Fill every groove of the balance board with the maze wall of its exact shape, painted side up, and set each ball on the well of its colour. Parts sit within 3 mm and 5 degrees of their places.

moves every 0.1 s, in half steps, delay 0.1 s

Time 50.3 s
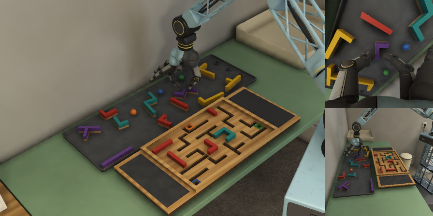C537 R501794668491600502406491532020t500477676i530625657m500521678r470625657e568653600

R504526496
R501524499t500502500m500498500
R500518500t500506500m500495500
R500512500m500495500
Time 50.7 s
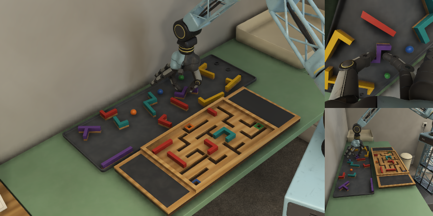C537 R501798667492600502405491531020t500477676i530624657m500521678r470625657e567655601

Rt500506500m500495500
Rt500506500m500494500
Rt500502499m500497499
Rt500504498i500497503m500493497r500495504
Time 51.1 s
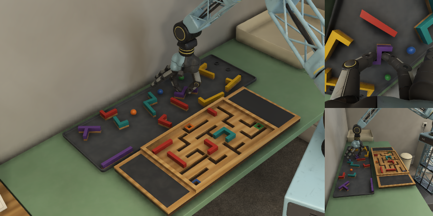C537 R501800667491600502405491531009t500483677i530624657m500516679r470625657e567656601

Ri500493506m500492496r500493506
Rt500506498i500493506m500491497r500493506
R500496497500502500500i500492506r500492506
R501484487500510500500i500492506r500492506
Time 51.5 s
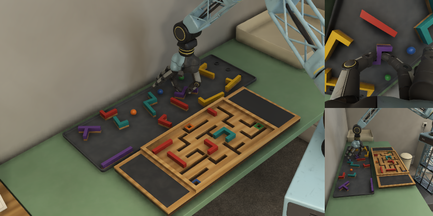C537 R501800667492600502405491531008t500483676i530618663m500515678r470618663e567656601

R500466472499520501500i500492506r500492506
R496438443497540503500i500492505r500492505
R496420418496560504500i500495503r500492505
R497430394496576504500
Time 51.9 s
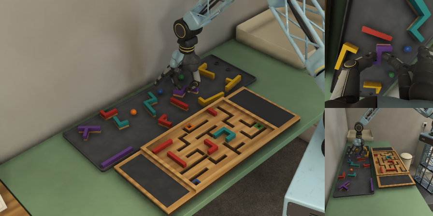C537 R501791659490599503414490550008t500483676i530608670m500515678r470608670e566648596

R497454383496584507500i500496502r500494503
R496480381496586507500
R497492385497584506500
R497500397497576506500i500496502r500499501
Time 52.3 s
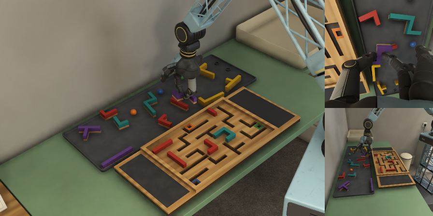C537 R500783636488599508458488590008t500483676i530604672m500515678r470601673e560629576

R496500410500566506500
R499500418500560506500
R496500418501560504500e461476426
R497500419501558504500e464480428
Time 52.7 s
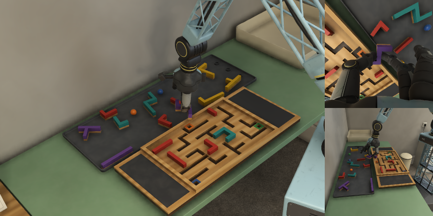C537 R500783617488598514506487599008t500483676i530601673m500515678r470601674e551620559

R496500421503558503500e462482424
R498500422503556503500e461486420
R496500424503556503500e461490417
R496500424503554503500e459494416
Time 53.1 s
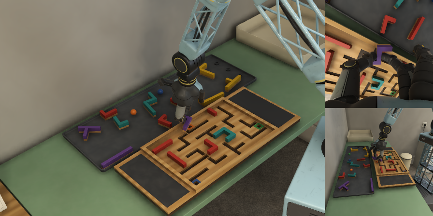C537 R499783601492598520545486588008t500483676i530601673m500515678r470601674e544616543

R496500432504550501500e462498418
R495500439504546501500
R497504455503534500500
R500508475500518500500
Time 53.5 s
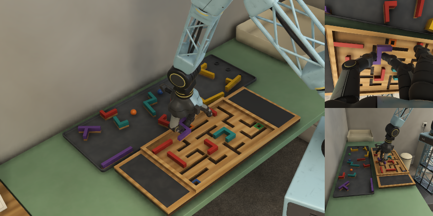C537 R498783587497597524573486567008t500483676i530601673m500515678r470601674e536616526

R501510493500506500500
hold
hold
R500498497
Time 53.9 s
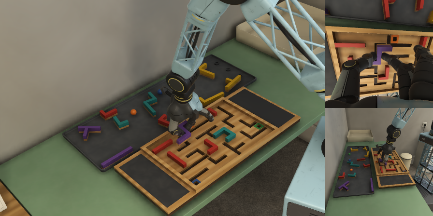C537 R498784586498597524576485563008t500483676i530601673m500515678r470600674e533617522

hold
R500500500
hold
hold
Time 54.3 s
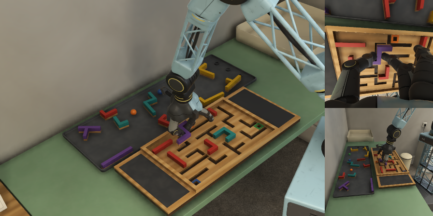C537 R498784585498597524576485563008t500483676i530601673m500515678r470600674e533617522

hold
R500510497
R500520497
R499524499
R497518503501500501500
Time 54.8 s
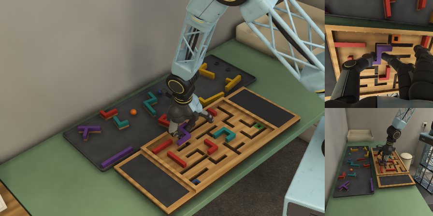C537 R498786585499597524576485563008t500483676i530601673m500515678r470600674e532618523

R500514503
R501512501
R499508499
R496504496
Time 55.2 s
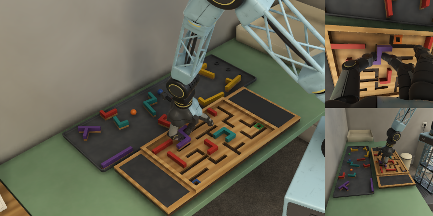C537 R498790585498597525576485563008t500483676i530601673m500515678r470600674e529620524

R498502493
R503502494499500499500
R501504499491500497500
R496508504484500493500
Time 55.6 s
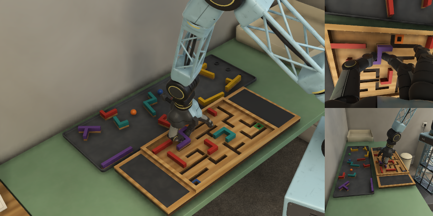C537 R498790585498597525576485563008t500484676i530601673m500516679r470600674e529621523

R494510509479500490500
R494510509476500490500t500503499m500493497
R496506507482500493500t500501499m500498499
R497502506489500497500t500499500m500501500
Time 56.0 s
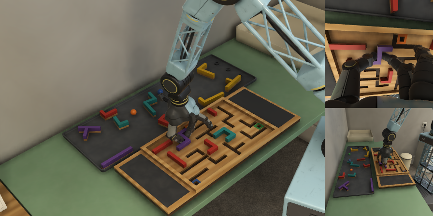C537 R497792585504599512576489564009t500484676i530601673m500516679r470600674e531623535

hold
R500500500t500499500m500501500
Rt500499500
Rt500497500m500503500
